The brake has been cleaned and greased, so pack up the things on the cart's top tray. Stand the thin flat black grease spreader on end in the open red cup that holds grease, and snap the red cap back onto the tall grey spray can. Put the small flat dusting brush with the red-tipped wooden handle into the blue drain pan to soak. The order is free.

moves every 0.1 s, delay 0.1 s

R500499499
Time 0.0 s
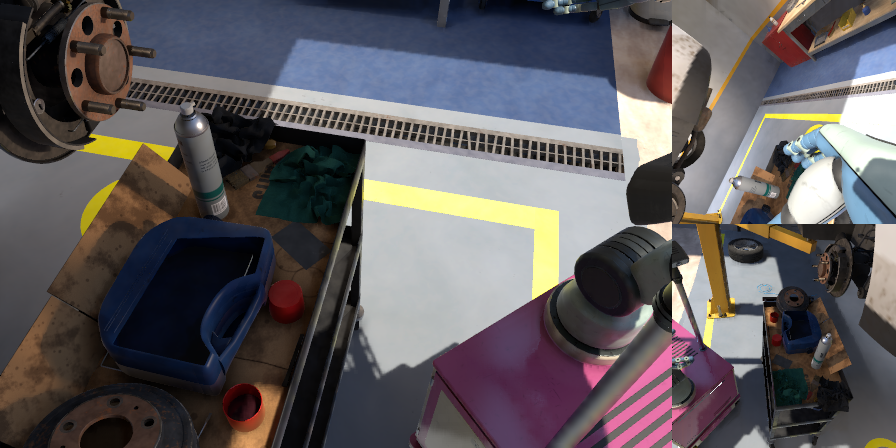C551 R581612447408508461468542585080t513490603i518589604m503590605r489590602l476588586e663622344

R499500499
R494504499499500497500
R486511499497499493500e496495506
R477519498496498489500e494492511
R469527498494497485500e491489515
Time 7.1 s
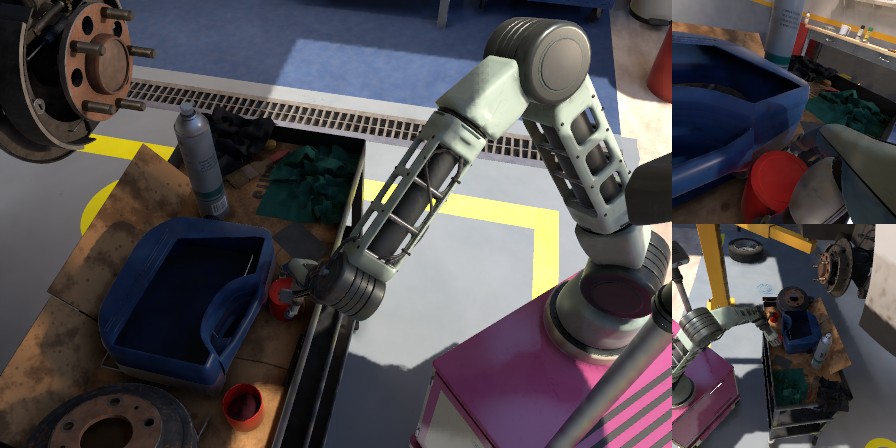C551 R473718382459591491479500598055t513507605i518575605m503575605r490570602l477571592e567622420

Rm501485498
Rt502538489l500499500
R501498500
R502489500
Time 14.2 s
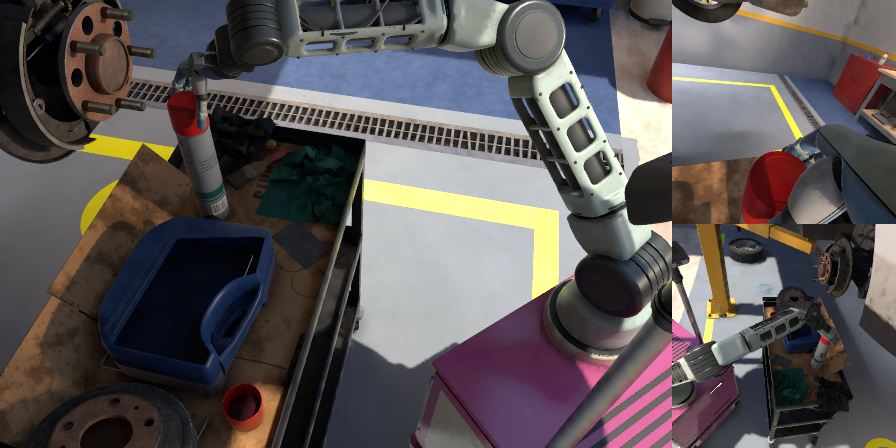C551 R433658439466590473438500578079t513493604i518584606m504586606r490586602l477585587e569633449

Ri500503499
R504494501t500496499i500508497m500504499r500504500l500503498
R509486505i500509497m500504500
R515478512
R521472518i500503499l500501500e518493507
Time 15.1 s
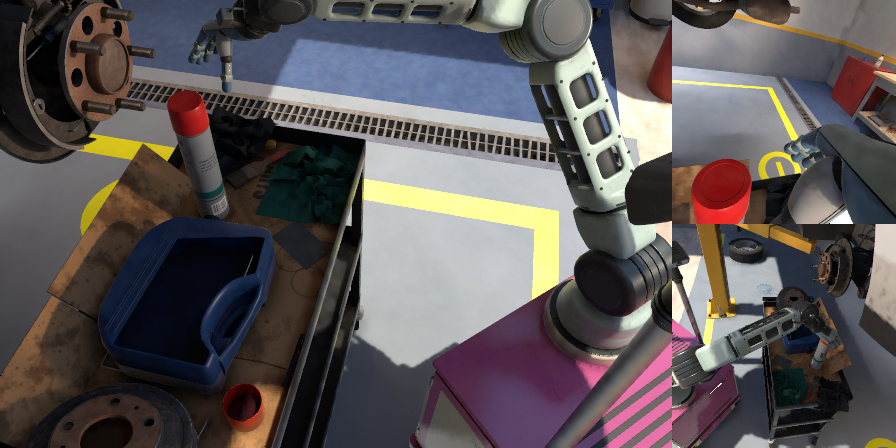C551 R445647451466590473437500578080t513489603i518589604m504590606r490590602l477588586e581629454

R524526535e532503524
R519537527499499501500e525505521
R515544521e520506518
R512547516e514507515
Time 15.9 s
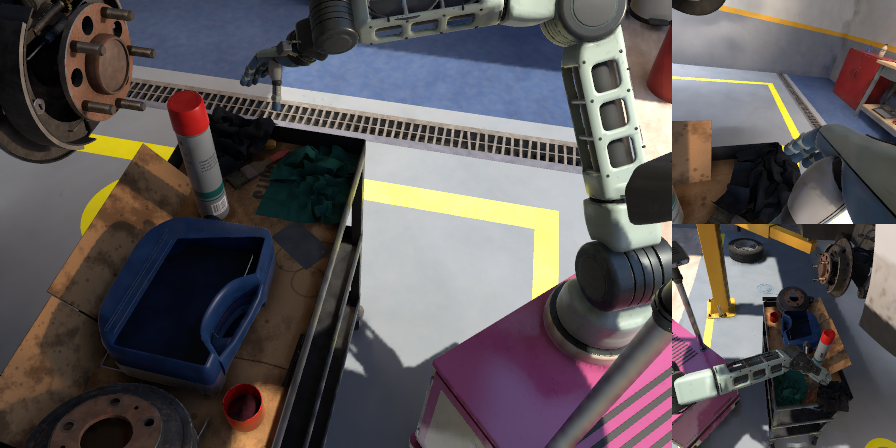C551 R460682473464588470435500576080t513489603i518589604m504590606r490590602l477588586e600634471

R508546511e501507508
R507541510e500506507
R506534508e499506506
R505524505e499504504
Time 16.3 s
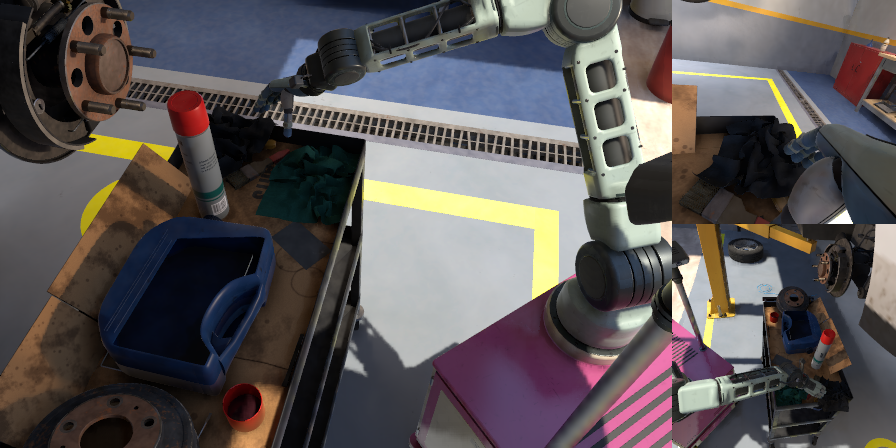C551 R463700477464588469435500576080t513489603i518589604m504590606r490590602l477588586e600636473

R503514503e499503502
R501505501e499501501
R501501500
hold
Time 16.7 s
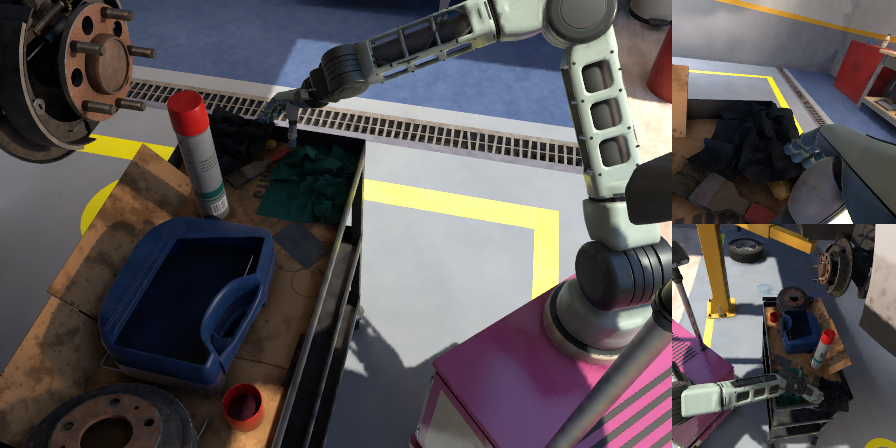C551 R464708479464588469435500576080t513489603i518589604m504590606r490590602l477588586e599637475

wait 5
Rm500499500
Ri498500500m499485499r500493502l500499501
Ri497500500m500462488r500472498l501482506
Ri496500500m501453468r501447475l504457499
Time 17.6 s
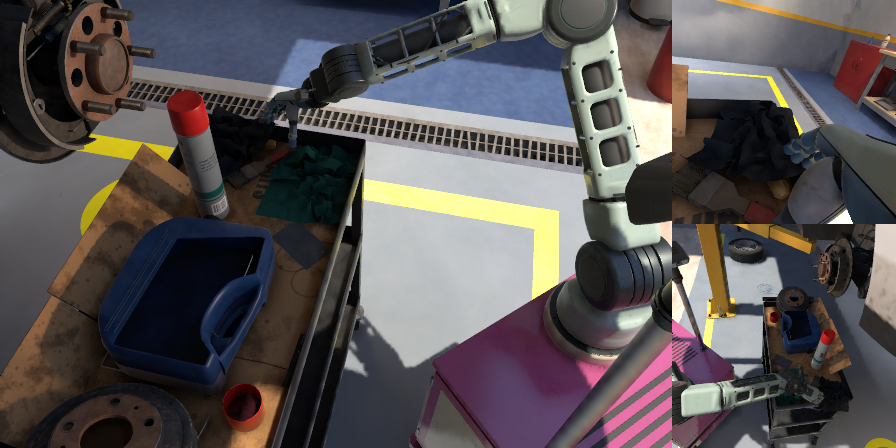C551 R464708479465588470435500576080t513489603i517589604m503585606r490589602l477588586e599637474

Ri497500500m502467462r502454458l506448476
Rm501486474r501476461l503467459
Rr500497479l501490468
Rm500499494r500500492l500500485
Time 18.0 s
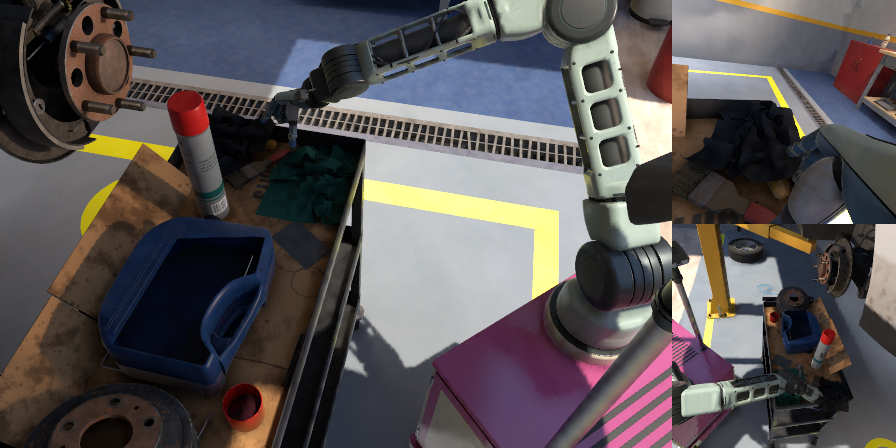C551 R464708479465588470435500576062t513489603i513590604m505538568r491534565l482532566e599637474

Rr501500496
R499502498t500508501i499492501l501500497
R496506496t500512501i499488501
R494510494t500513501i500488501
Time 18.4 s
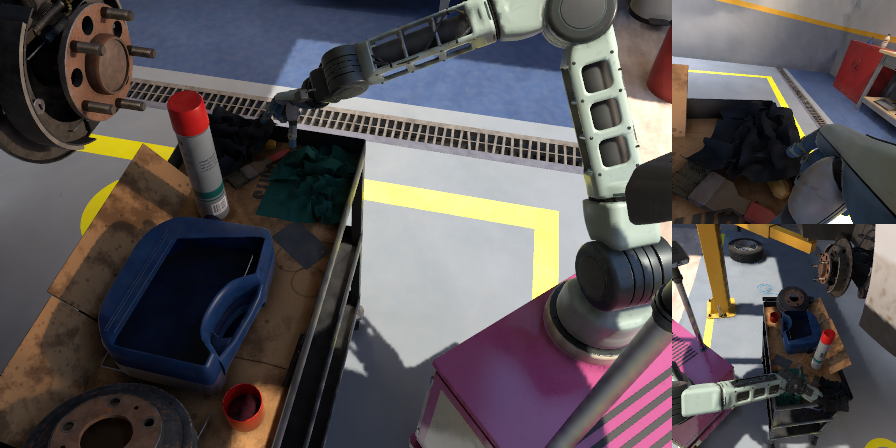C551 R464708479465588470435500576058t513491604i513587604m505537562r492534556l482532551e599637474

R493511494t500512500i500487500
R494511495500501500500t500512500i500487500e490503499
R495511494t500513500i500488500e491503499
R496510495t500505500i500496500e492503499
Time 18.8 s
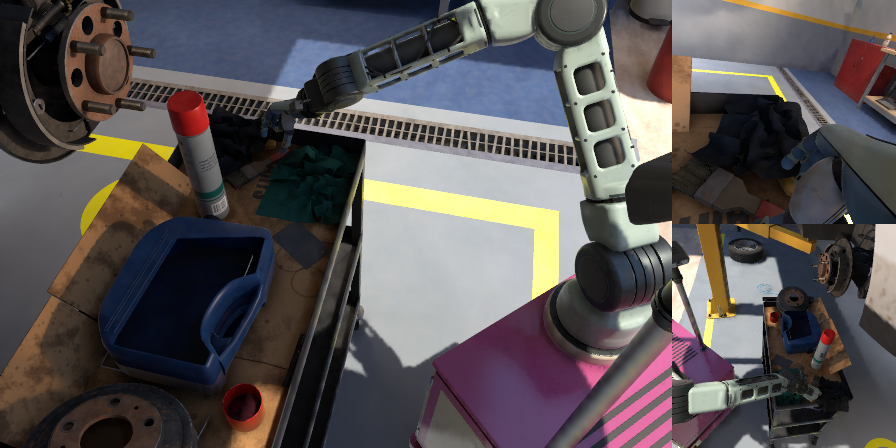C551 R461714476464588470436500576030t513510605i512567605m505537562r492534556l482532550e594638474

R495509495t501516498i502485498m500500498r500500498l500501499e492503499
R496508496t500501500i500497500m500499500r499500500l500501500e493503499
R496508496t500500499i500498500m500500501e493503500
R496508496t499496501i499505501r500500501l500500501e493503500
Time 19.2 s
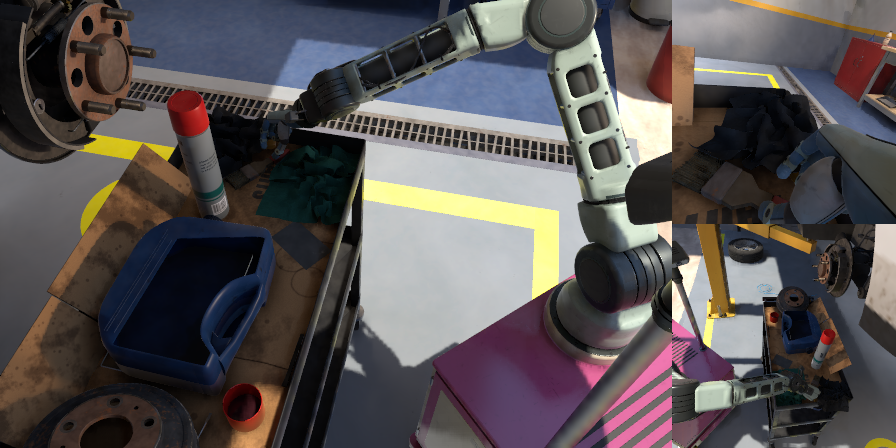C551 R459718475464588470436500577014t513521604i514557604m505537561r492534555l482533549e592639473

R496508496e493503500
R498506497e495502500
Re498501500
hold
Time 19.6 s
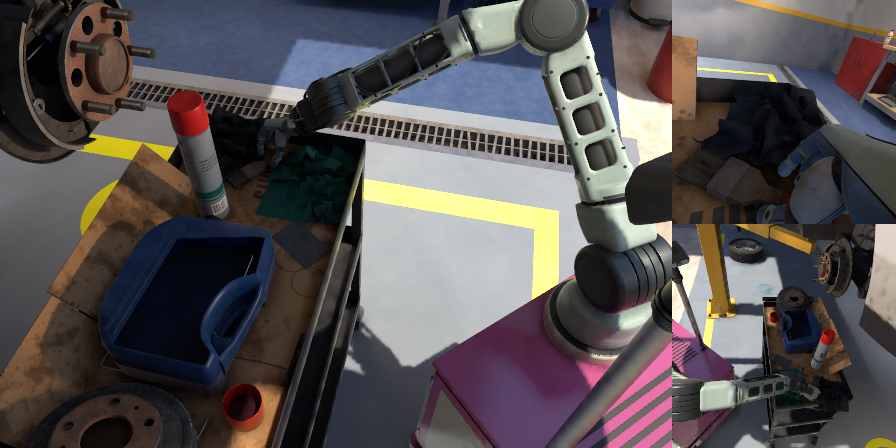C551 R457721474464588470436500577020t512516605i513562605m505537562r492534556l482533550e589640473

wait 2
R500500499
R500502500501500501500
R500503500
R501503499
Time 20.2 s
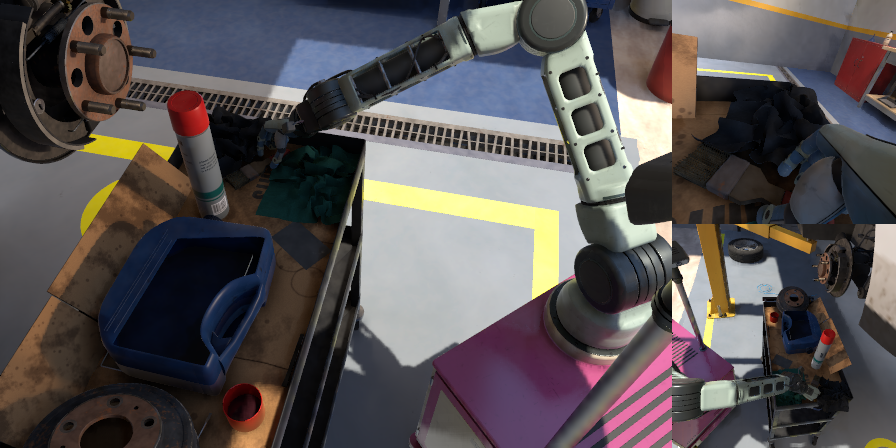C551 R457722474464588470436499576020t512516605i513562605m505537563r492534556l482533550e588640473

R501503499
R500502499
R500503499
R500499499
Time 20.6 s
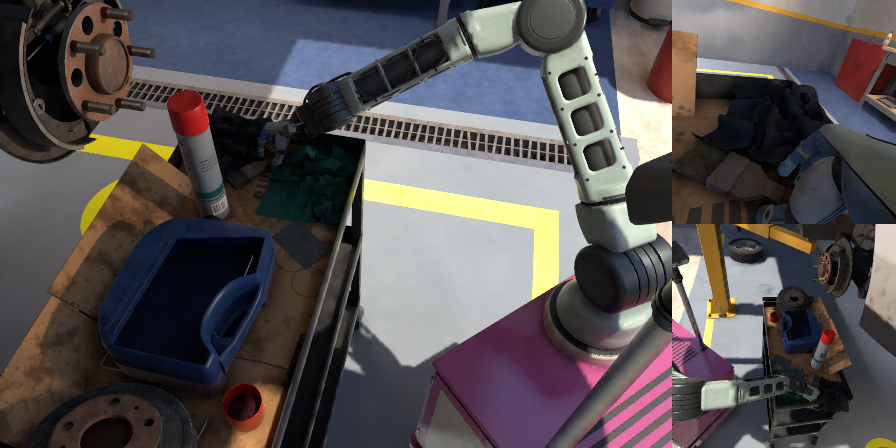C551 R457723474464588470436499576020t513516605i513562605m505537563r492534556l482533550e588640473

Rt500501500
R500499499
hold
hold
hold
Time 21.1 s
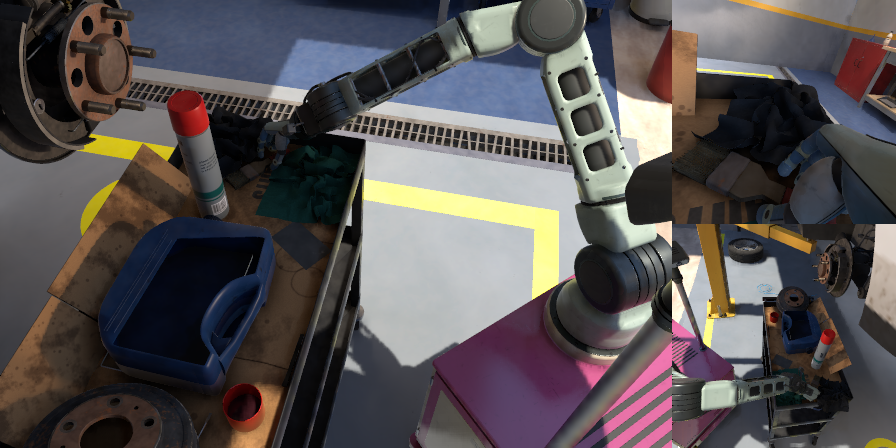C551 R457723474464588470436499576020t513517605i513562605m505537563r492534556l482533550e588640473

R500498499t500500499
R500497499t500505500i500495500
Rt500505500
Ri500494500
Rt500505500i500494500
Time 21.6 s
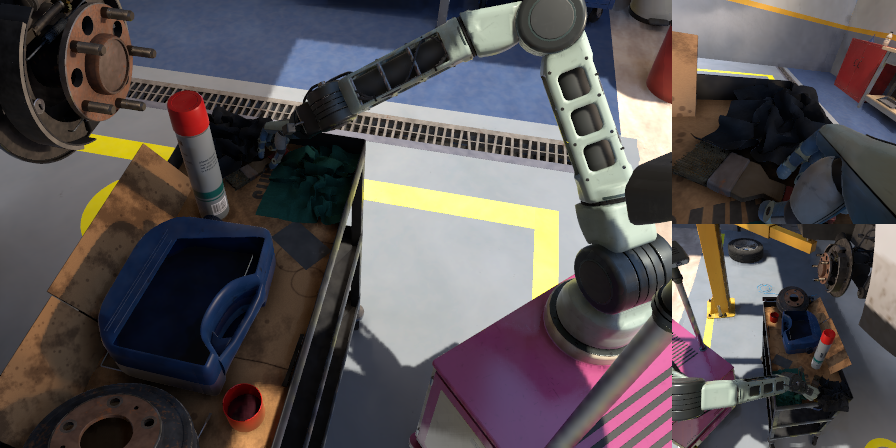C551 R457723474464588470436499576013t513521605i513557606m505537562r492534556l482533550e588640473

Rt500505500i500494500
Rt500505498i500494498
Rt502517494i503482493m500500498r500500498l500500498
Rt503529488i505472487m500500497
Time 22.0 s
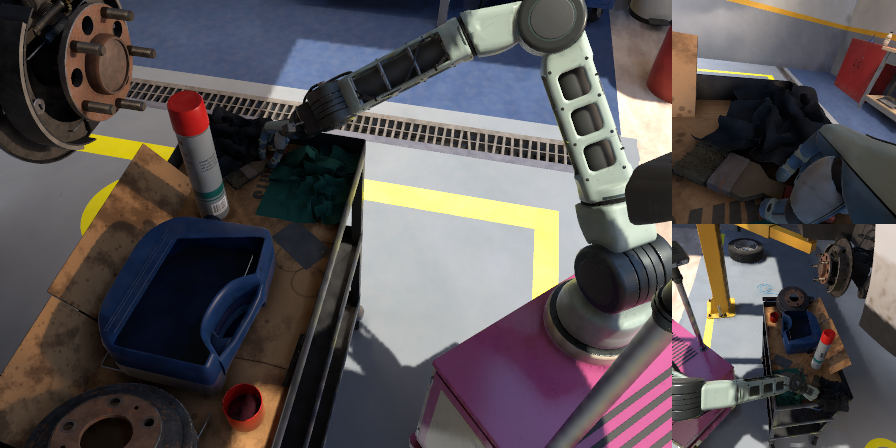C551 R457723474464588470436499577011t513522605i513555606m505537562r492534556l482533550e588640473

R501499499t504533485i506469484r500500497
Rt504533484i506469483m500500497l501500498
Rt504534484i506468483r500500498
Ri507467482m500500497r500500498l501500498
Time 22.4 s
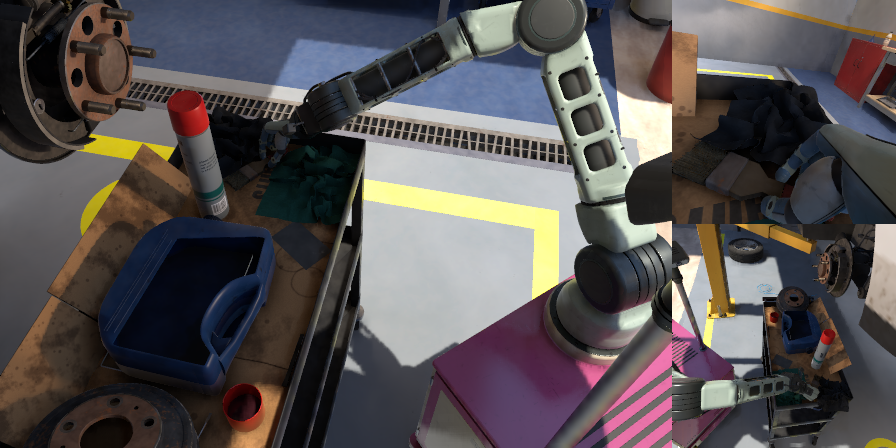C551 R457723474464588470436499576008t513524604i513553605m505537558r492534552l483533547e588640473

Rt504534483r500500498l500500498
R501497500t504535482i507467481m500500497r500500498
R503488502r500500498l500500498
R505477503m500500498r500500498
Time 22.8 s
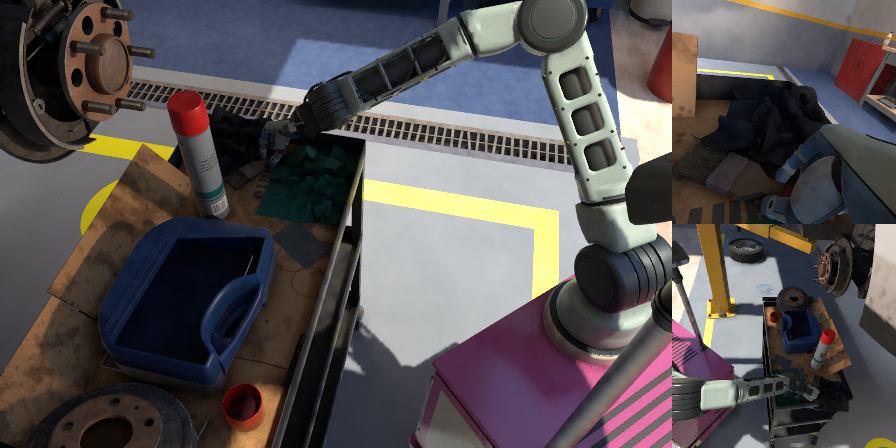C551 R457722474464588470436499576008t513524604i513553605m505537556r492533550l482533545e588640473

R508466505m500500498r500501498l500501498
R510458505500499500500e522494504
R510453498500495499500e523499509
R509452490500491498500e521502510
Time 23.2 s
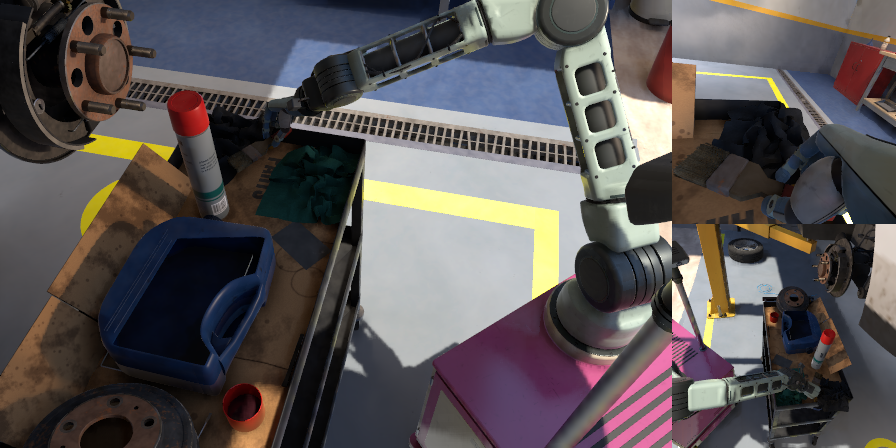C551 R461707476464588470435499576008t513524604i513553605m505537553r492534548l482534543e595637472

R506459478500486498500m500501499r499501499l500501499e513506511
R503469469500483498500e506511513
R501476464501482498500e499514514
R500479463501482498500
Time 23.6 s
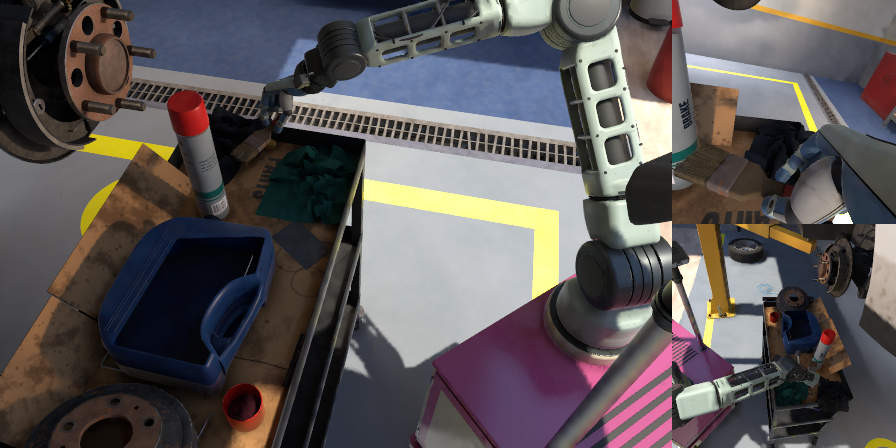C551 R463691465474590464420501560008t513525604i513553605m505538552r491535547l482535543e601639477

R498481459501482497500
R495482455501483497500
R491485451502484497500e474508498
R489488450502486497500e470506493
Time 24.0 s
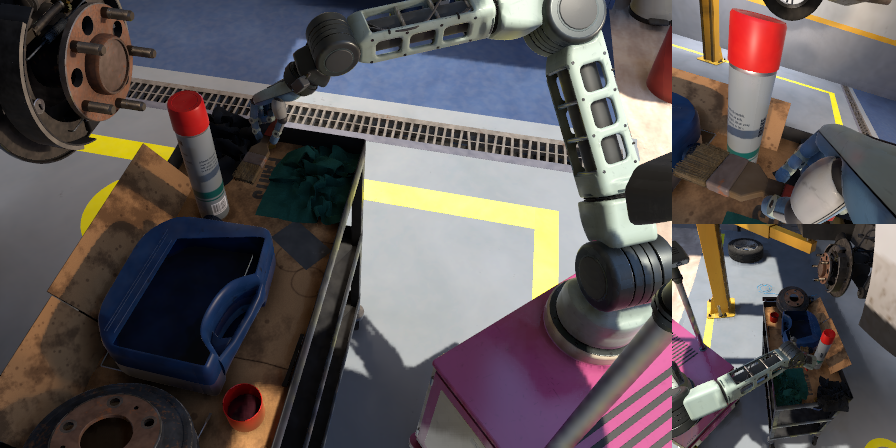C551 R462684447488591461407504538008t513525604i513553605m505538552r491535547l482535542e596643479

R485492449503489497500e468501485
R483495448504492497500e466496479
R481498450504495497500e466495475
R479500450504497498500e466494471
